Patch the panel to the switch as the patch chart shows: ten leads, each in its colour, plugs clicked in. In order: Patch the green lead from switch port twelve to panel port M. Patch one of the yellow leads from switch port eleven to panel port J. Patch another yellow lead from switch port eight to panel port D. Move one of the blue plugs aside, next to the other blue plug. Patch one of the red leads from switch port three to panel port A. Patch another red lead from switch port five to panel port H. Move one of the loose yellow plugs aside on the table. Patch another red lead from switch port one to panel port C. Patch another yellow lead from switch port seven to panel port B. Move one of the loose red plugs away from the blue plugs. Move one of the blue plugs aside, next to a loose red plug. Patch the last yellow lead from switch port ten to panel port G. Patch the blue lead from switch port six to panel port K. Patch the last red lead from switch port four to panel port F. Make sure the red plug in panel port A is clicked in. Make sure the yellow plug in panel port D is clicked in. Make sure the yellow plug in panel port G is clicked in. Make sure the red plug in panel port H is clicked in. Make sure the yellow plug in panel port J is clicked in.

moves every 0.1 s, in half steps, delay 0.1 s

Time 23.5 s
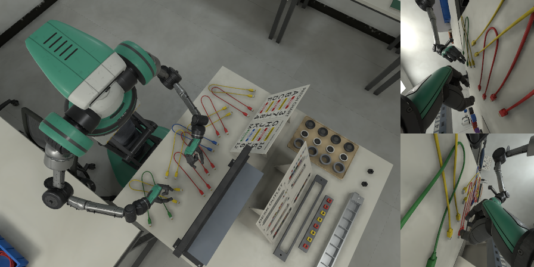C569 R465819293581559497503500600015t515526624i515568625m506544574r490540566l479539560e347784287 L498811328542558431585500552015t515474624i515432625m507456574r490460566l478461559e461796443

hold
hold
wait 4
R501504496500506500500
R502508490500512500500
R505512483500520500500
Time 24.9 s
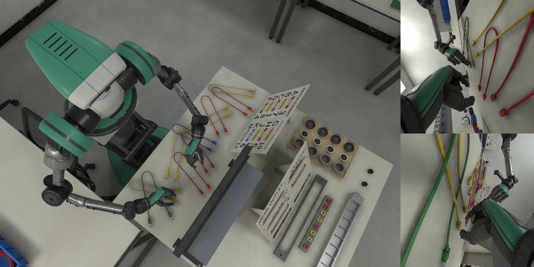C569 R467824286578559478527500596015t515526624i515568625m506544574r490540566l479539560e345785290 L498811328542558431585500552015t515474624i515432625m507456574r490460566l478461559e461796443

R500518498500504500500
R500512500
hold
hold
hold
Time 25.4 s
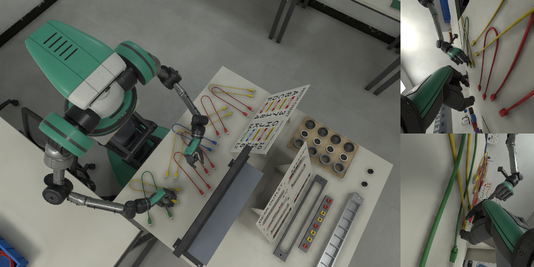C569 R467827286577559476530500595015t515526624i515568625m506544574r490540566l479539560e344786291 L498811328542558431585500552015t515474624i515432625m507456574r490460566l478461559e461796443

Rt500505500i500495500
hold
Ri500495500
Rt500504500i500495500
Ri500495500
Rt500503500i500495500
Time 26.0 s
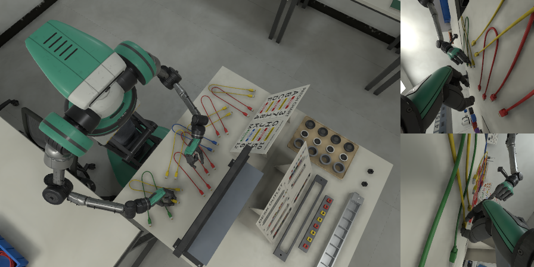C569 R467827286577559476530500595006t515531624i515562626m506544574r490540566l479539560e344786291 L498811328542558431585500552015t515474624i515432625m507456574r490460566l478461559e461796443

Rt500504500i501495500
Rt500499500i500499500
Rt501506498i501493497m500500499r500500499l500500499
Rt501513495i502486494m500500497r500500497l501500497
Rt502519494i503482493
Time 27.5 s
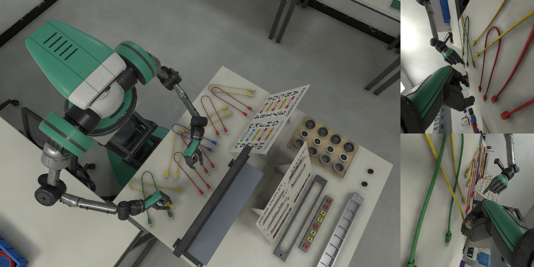C569 R462818278573559466542500591002t515534624i517557625m506544566r490541558l479540552e339782289 L496811325542559431585500552015t515474624i515432625m507456574r490460566l478461559e461796442

R449478439500532500500 L451504419502502500500e491516432
R443486442498530500500t503517494m500501499r499501499l500501499 L442504407504500503500e489514421
R438494443498528500500 L439504401e489512417
R440496445500526500500 L437504400502500502500e501502421
R445498450500524500500 L435508400502502500500e522490431
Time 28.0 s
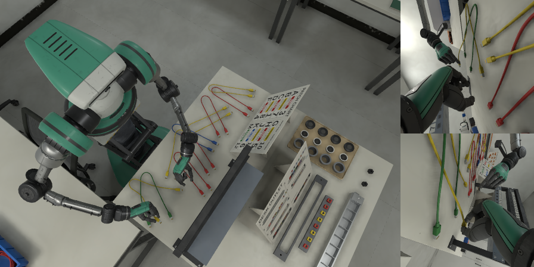C569 R448814263562559448564500577002t515534624i517558625m507545563r490542556l478542551e326775292 L483812303541561432586500551015t515474624i515432625m507456574r490460566l478461559e459800425

R456498460500520500500 L435514402e537478435
R468498472498514500500 L435520404e539472436
R481498483500508500500 L440524411500500502500e521476435
L446522422
L456518438
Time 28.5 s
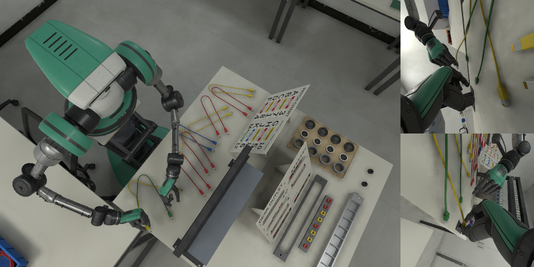C569 R439814255555559441573499568002t515534624i517558625m507545563r489542556l478542551e320773298 L467817280540562433586499551015t515474624i515432625m507456574r490460566l478461559e465795407

L468512458
L484508477
hold
hold
hold
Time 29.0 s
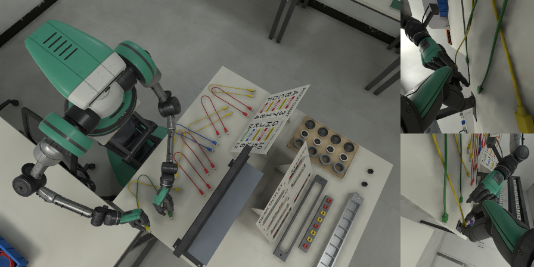C569 R439814255555559441573500568002t515534624i517558625m507545563r489542556l478542551e320773298 L462819272540562433586500551015t515474624i515432625m507456574r490460566l478461559e462794398

hold
hold
hold
hold
hold
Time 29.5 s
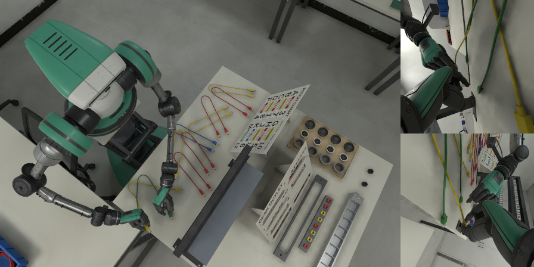C569 R439814255555559441573500568002t515534624i517558625m507545563r489542556l478542551e320773298 L462819272540562432586500551015t515474624i515432625m507456574r490460566l478461559e462794399

hold
hold
hold
hold
hold
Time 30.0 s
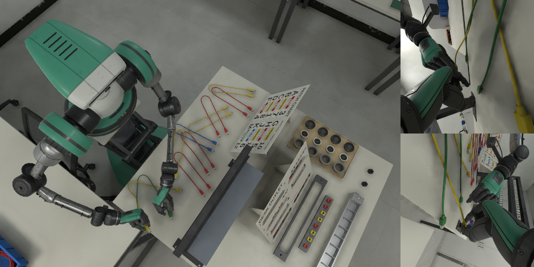C569 R439814255555559441573500568002t515534624i517558625m507545563r489542556l478542551e320773298 L462819272540562432586500551015t515474624i515432625m507456574r490460566l478461559e462794399

hold
hold
hold
hold
hold
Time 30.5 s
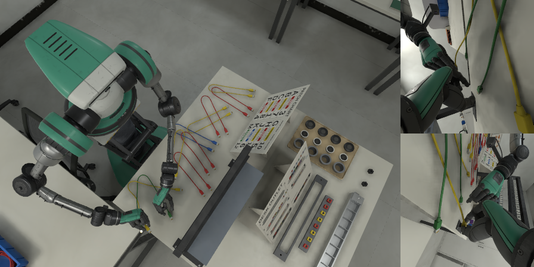C569 R439814255555559441573500568002t515534624i517558625m507545563r489542556l478542551e320773298 L462819272540562432586500551015t515474624i515432625m507456574r490460566l478461559e462794399

hold
L501504496
L501512492500502500500
L504522487
R500500500 L505530485498502500500
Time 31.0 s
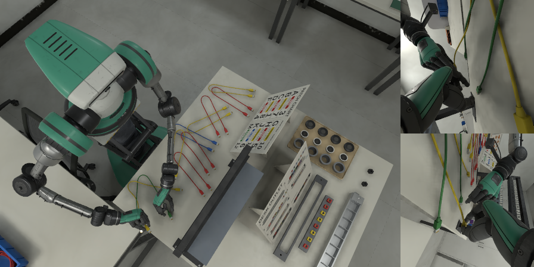C569 R439814255555559441573500568002t515534624i517558625m507545563r489542556l478542551e320773298 L462821271539562432587500550015t515474624i515432625m507456574r490460566l478461559e462794398

L504532487498502500500
L501528492
L501518496
L498512500
Rt504517494
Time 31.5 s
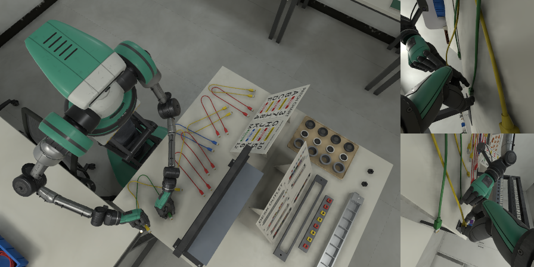C569 R439814255555559441573500568002t515534624i517558625m507545563r489542556l478542551e320773298 L462827269539561431587500549015t515474624i515432625m507456574r490460566l478461559e462793395

hold
Lt500498500i500502500
Lt500495500i500504500
Li500505500
Lt501496500i501505500
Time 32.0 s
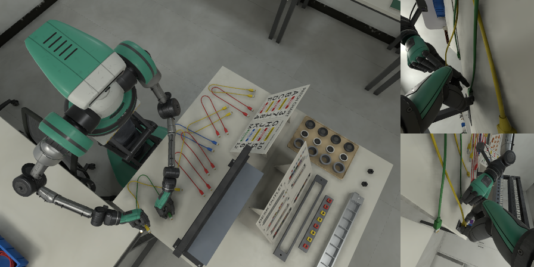C569 R439814255555559441573500568002t517534624i517558625m507545563r489542556l478542551e320773298 L462828269539561431587500549012t514472624i515433625m507456574r490460566l478461559e461793396

Lt501496500i501506500
Li501506500
L502502500t500497500i501507499
Lt500496500i501507499
Li501507499
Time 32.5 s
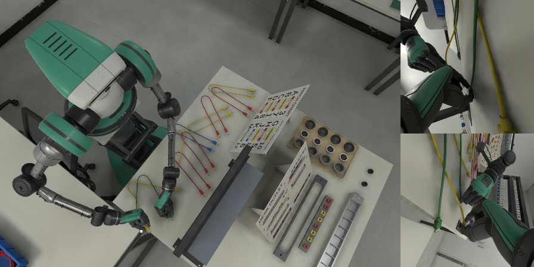C569 R439814255555559441573500568002t517534624i517558625m507545563r489542556l478542551e320773298 L462827269539561431587500549004t515467624i515439626m507456574r490460566l478461559e461793396

Rt501517494 Lt500500499i500502500
L502502500t501489496i502513495m500500499r500500498l501500499
Lt502478491i504523489m500500497r500500497l501500497
Lt504471487i506530484
L502498502i504529486m500500497r500500497
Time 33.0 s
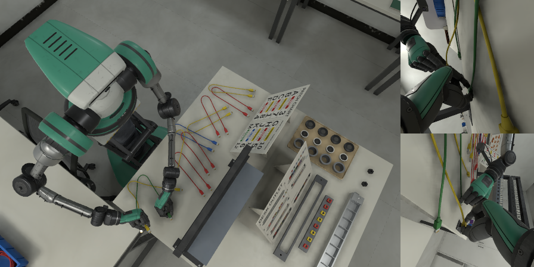C569 R439814255555559441573500568002t516534624i517558625m507545563r489542556l478542551e320773298 L462826268539560431587501549000t514465623i521443625m507456572r490460564l479461558e462793396

L501498504i499527486m500500497r500500497l501500498
L502478500t510472488m500500497l501499498
L500464500t509479492i503520491m500500497r500500497l500499498
L500466500t509487496i501512495m500500497l500500498
L500476500t507488496i501512496m500500497r500499497l500500498
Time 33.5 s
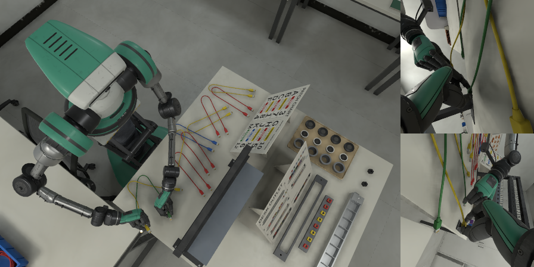C569 R439814255555559441573500568002t516534624i517558625m507545563r489542556l478542551e320773298 L463822269539561431587500549001t513465623i517442625m507456568r490460560l479460554e462792396

Li501512496m500500497l500499498
Lt501487496m500500497r500499498l500499498
hold
L498498500t500488496i502513495m500499498r499499498l500499499
hold
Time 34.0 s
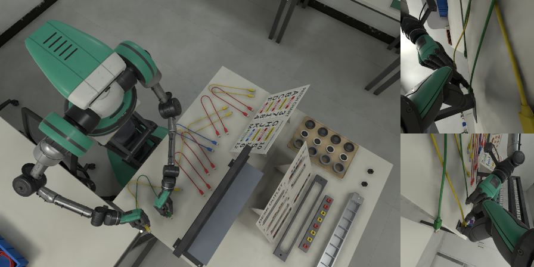C569 R439814255555559441573500568002t516534624i517558625m507545563r489542556l478542551e320773298 L463820269539561431587500549001t517465624i516441625m507456564r490459557l478459552e463792396

hold
Lt500488496r500498499
hold
hold
L497492506
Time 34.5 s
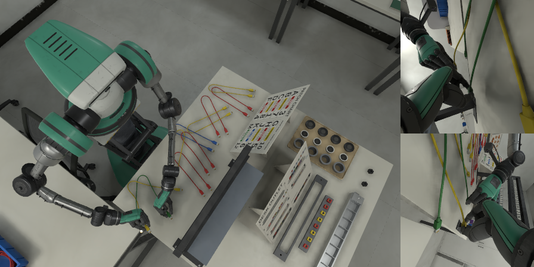C569 R439814255555559441573500568002t516534624i517558625m507545563r489542556l478542551e320773298 L462820269539561431587500549002t517465624i516441625m507455563r490457556l478458551e463792395

L494480513
L490460527498502500500
L484442538
L478424549498502498500t500486496i503515495e518504537
L473412554498502498500t500483494i503518493e528498537
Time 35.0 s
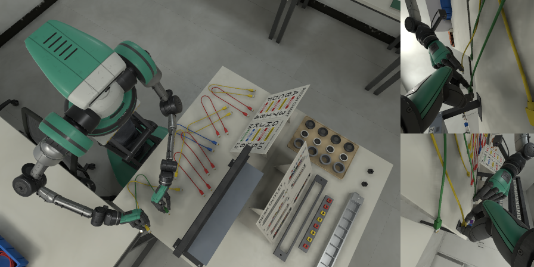C569 R439814255555559441573499568002t516534624i517558625m507545563r489542556l478542551e320773298 L460811275538561430588500548002t517465624i516441625m507455563r490457556l478458551e464793400

L464408557496502497500t501480492i504520491e531494533
L457410554498504500500t502477491i504523490e539484525
L449412550498508500500t502475489i504526488e535482512
L444412545500510500500t504472487i503528485
L438414542500510500500i505528486e526480488
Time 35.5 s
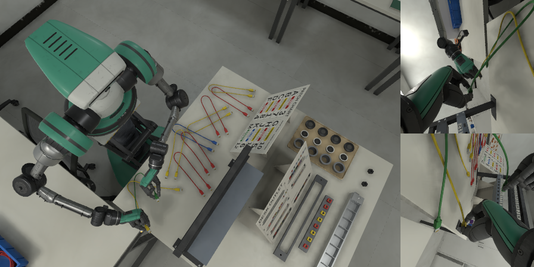C569 R439814255555559441573500568002t516534624i517558625m507545563r489542556l478542551e320773298 L450789288536558427589500545001t514464624i517442625m507455563r490457556l478458551e472791407

L441410539500510500500t506473488e534468479
L452406531500510500500e548450469
L466400523502512500500e555436460
L482394513502512500500e564416456
L491390507500512500500t505475489i505525488e564404458
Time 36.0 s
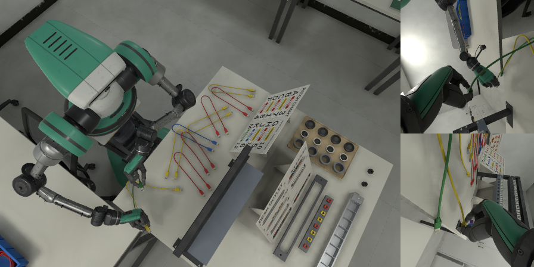C569 R439814255555559441573500568002t516534624i517558625m507545563r489542556l478542551e320773298 L438766296530558425593500537001t515464624i516442625m507455563r490457556l478458551e481782401

L498386502500512502500t505472487i505528486e557396461
Rt500516494 L500386500500512502500i506528486e550392468
L500396500500510500500t505475489i505525488e538400476
L502412502500508500500t504478491i503523490e529410485
L500438502500508500500t504485495i503516494l500500499e518438491
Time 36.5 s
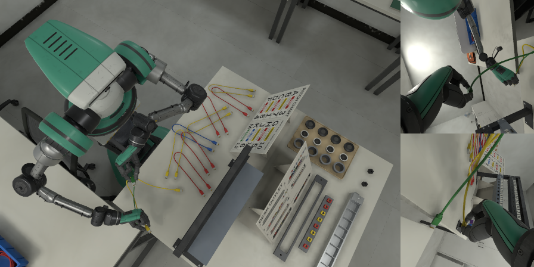C569 R439814255555559441573500568002t515534624i517558625m507545563r489542556l478542551e320773298 L437739296523558422596500528001t515464624i516442625m507455563r490457556l478458551e494757392

L502460500t503489496i502513495
L500480500
hold
hold
Rt503516494i502483493
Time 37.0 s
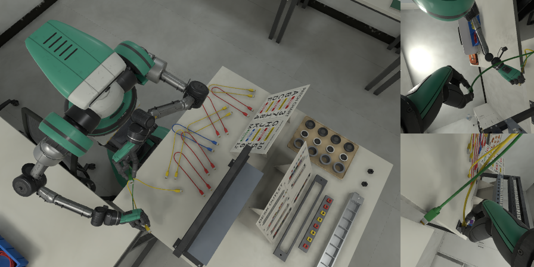C569 R439814255555559441573500568002t515534623i517558625m507545563r489542556l478542551e320773298 L437732296521558422597500526002t516465624i517442625m507455563r490456555l478458550e496748391

hold
hold
hold
hold
hold
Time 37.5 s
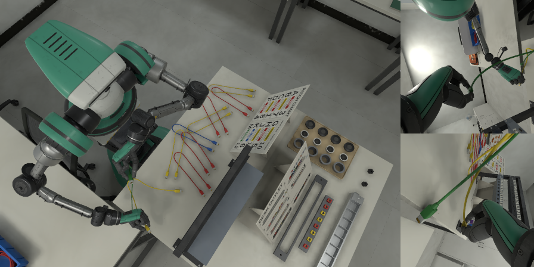C569 R439814255555559441573500568002t515534623i516558625m507545563r489542556l478542551e320773298 L437732296521558422597500526002t517465624i517442625m507455563r490456555l478458550e496748391

hold
hold
hold
hold
hold
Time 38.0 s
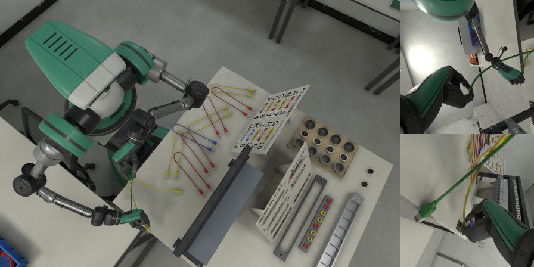C569 R439814255555559441573500568002t515534623i516558625m507545563r489542556l478542551e320773298 L437732296521558422597500526002t517465624i517442625m507455563r490456555l478458550e496748391

hold
hold
hold
hold
L502496502
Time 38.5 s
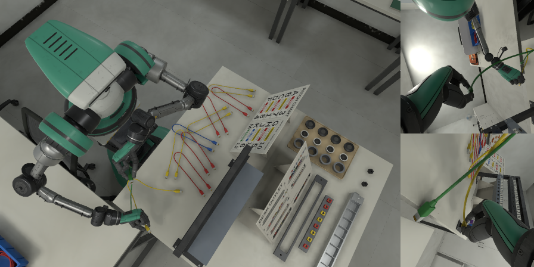C569 R439814255555559441573500568002t515534623i516558625m507545563r489542556l478542551e320773298 L437732296521558422597500526002t517465624i517442625m507455563r490456555l478458550e496748391

L505490507
L508480511
L511472518
L514462523
L518458527
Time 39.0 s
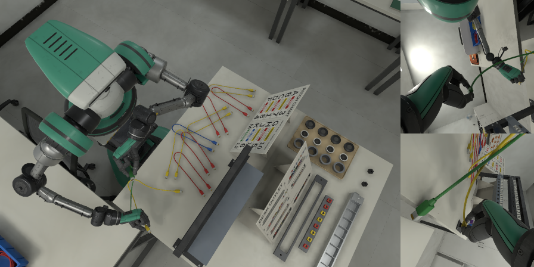C569 R439814255555559441573500568002t515534623i516558625m507545563r489542556l478542551e320773298 L439728299521558421597500526002t517465624i517442625m507455563r490456555l478458550e497747391

L520454528
L518454527
L518456525
L516458525
L514460523
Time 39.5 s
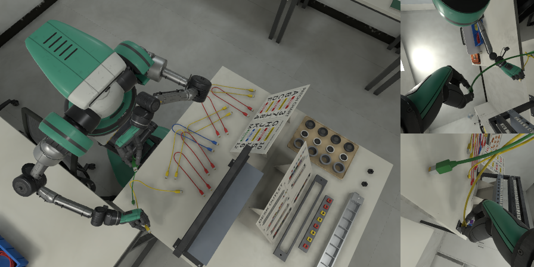C569 R439814255555559441573500568002t516534623i516558625m507545563r489542556l478542551e320773298 L444717305521558421597500526002t517465624i517442625m507455563r490456555l478458550e499742394

L513462520
L515464521
L515464521
L513466518
L511466518
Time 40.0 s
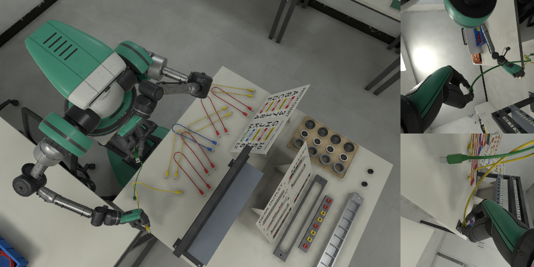C569 R439814255555559441573500568002t516534623i516558625m507545563r489542556l478542551e320773298 L448708311521558421597500526002t517465624i517442625m507455563r490456555l478458550e501737396

L509468518
L510472516
L506480511
L505488507
hold
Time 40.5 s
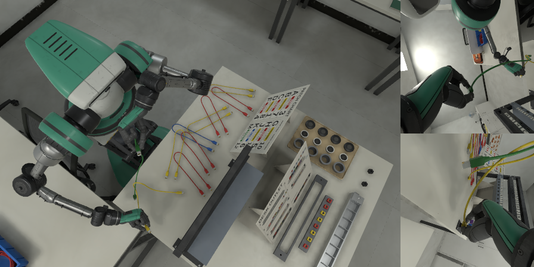C569 R439814255555559441573500568002t516534623i516558625m507545563r489542556l478542551e320773298 L450701314521558421597500525002t517465624i517442625m507455563r490456555l478458550e501733396

hold
hold
hold
hold
hold
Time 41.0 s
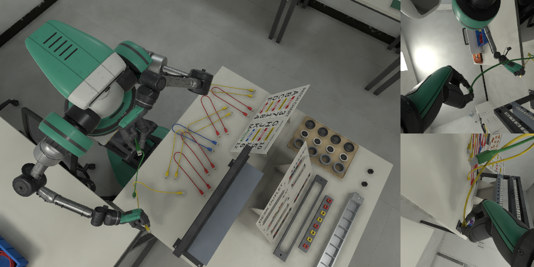C569 R439814255555559441573500568002t516534623i516558625m507545563r489542556l478542551e320773298 L450701314521558422597500526002t517465624i517442625m507455563r490456555l478458550e501732397

hold
hold
hold
hold
hold
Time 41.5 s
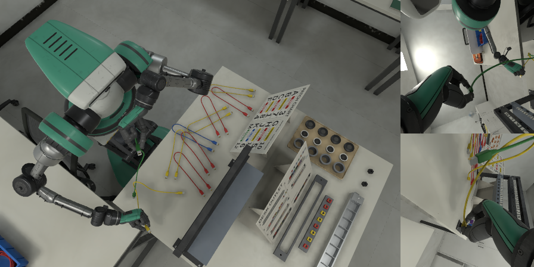C569 R439814255555559441573500568002t516534623i516558625m507545563r489542556l478542551e320773298 L450701314521558422597500526002t517465624i517442625m507455563r490456555l478458550e501732397

hold
Rt501516495
hold
hold
R505500505498498500500
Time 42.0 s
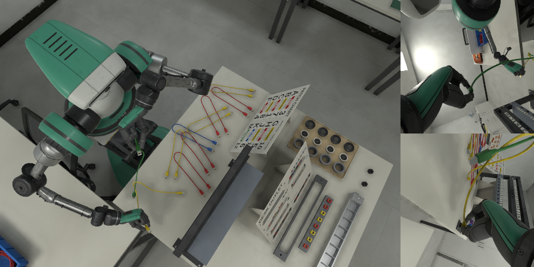C569 R439814255555559441573500568002t515534624i516557625m507545563r489542556l478542551e320773298 L450701314521558422597500526002t517465624i517442625m507455563r490456555l478458550e501733397

R514500511498492500500
R530500517500484500500
R540502525500476500500
R553502533500470500500
R561504538500466500500
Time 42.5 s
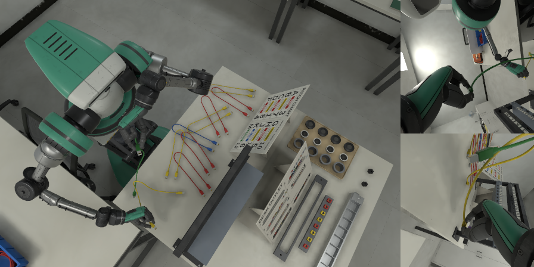C569 R446815259562559448564500577002t515534624i516557625m507545563r489542556l478542551e323773294 L450701314521558422597500526002t517465624i517442625m507455563r490456555l478458550e501732397

R562506543500464500500
R559510546500466500500
R557514550500466500500
R555516550500468500500
R547516546500472500500
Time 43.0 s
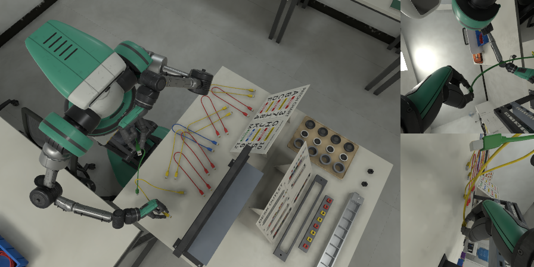C569 R461817271574559468540501592002t515534624i516557625m507545563r489542556l478542551e337778287 L450701314521558422597500526002t517465624i517442625m507455563r490456555l478458550e501732397

R540512541500478500500
R529510531500484500500
R519506519500488500500
hold
hold
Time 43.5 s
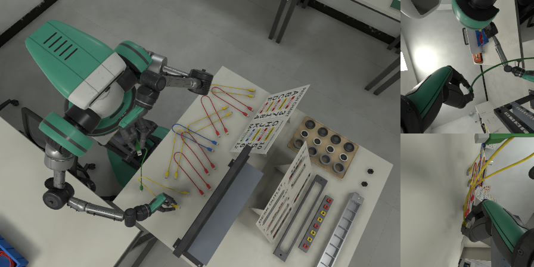C569 R469820279578559480525501597002t515534624i516557625m507545563r489542556l478542551e348784286 L450701314521558422597500526002t517465624i517442625m507455563r490456555l478458550e501732397

hold
hold
R500500500
hold
hold
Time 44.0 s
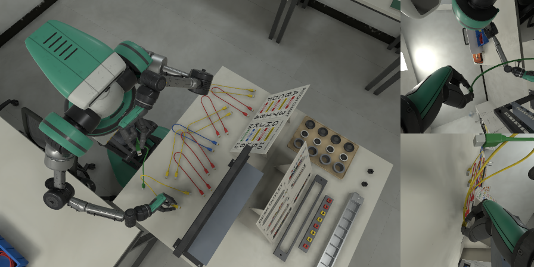C569 R469820279578559480525501597002t515534624i516557625m507545563r489542556l478542551e348784286 L450701314521558422597500526002t517465624i517442625m507455563r490456555l478458550e501733397

hold
hold
hold
hold
hold
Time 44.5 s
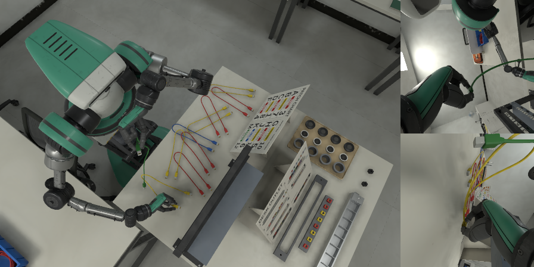C569 R469820279578559480525501597002t515534624i516557625m507545563r489542556l478542551e348784286 L450701314521558422597500526002t517465624i517442625m507455563r490456555l478458550e501733397

hold
hold
L502496502
L505494505
L508490511
L512488516500498500500
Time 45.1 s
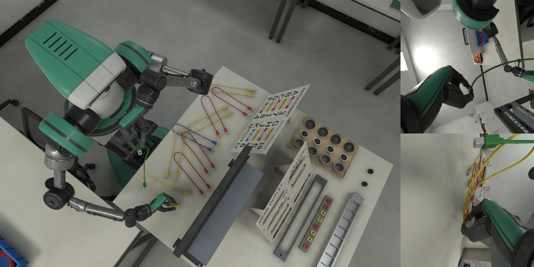C569 R469820279578559480525501597002t515534624i516557625m507545563r489542556l478542551e348784286 L451700315521558422597500526002t517465624i517442625m507455563r490456555l478458550e501732397

L514484523500496500500
L518480525
L518480527502496500500
L520480526
L520480526500496500500
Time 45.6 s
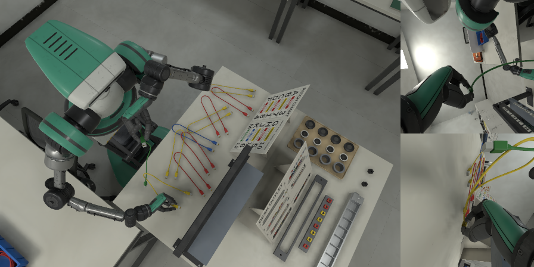C569 R469820279578559480525501597002t515534624i516557625m507545563r489542556l478542551e348784286 L455696321523559422596500528002t517465624i517442625m507455563r490456555l478458550e502731400

L518480525
L518480525500496500500
L520480526
L520480528500496500500
L518478527500496500500
